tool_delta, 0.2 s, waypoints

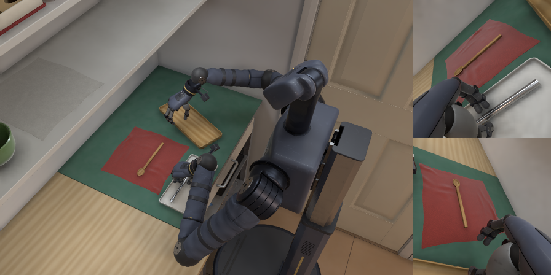R -98 1207 1187, 0 100 0, -92 0 -40, 45, tips 15 17 124, 24 76 125, 6 77 125, -10 40 66, -21 38 60. L -65 1286 920, -1 100 0, 88 1 -48, 22, tips 15 -28 124, 24 -65 125, 6 -65 125, -10 -41 66, -22 -39 60. Base. Camera 2105, 1 74 67, 100 -2 0

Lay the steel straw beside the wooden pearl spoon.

R500500500500500500499t500500500i500501500m500500500r500500501l500501500 L499500503499501499493t499497500i500504500m500505500r500500500l501500499 B500500500
